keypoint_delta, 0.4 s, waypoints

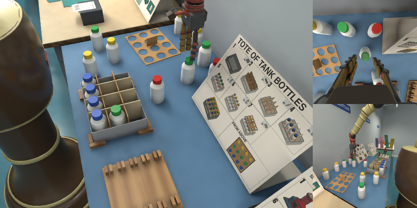R 123 625 825, 0 100 0, 33 0 -95, 54. Base. Camera 777, 0 75 66, 100 0 0

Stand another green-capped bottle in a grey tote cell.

R503528497509499473490500530 B500500500
